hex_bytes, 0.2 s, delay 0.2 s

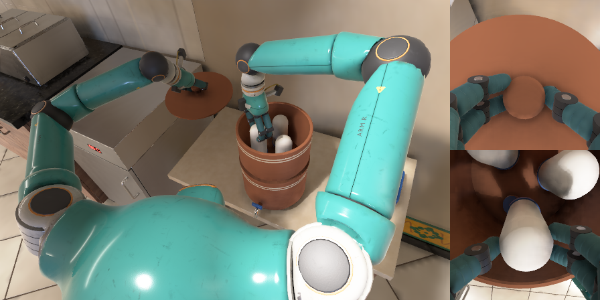R 14 576 570, 1 100 -1, 42 -1 -91, 41, tips 0 -29 144, 12 29 146, -12 28 146. L -171 520 749, 25 74 62, 92 1 -38, 27, tips 0 23 145, 12 -21 145, -12 -21 146. Base. Camera 932, -11 75 66, 99 14 0

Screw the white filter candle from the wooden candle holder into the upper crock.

80A7CE824800800800CBC800800800800800800800800800800800800800800800E6F800800800800800800800800800800800800
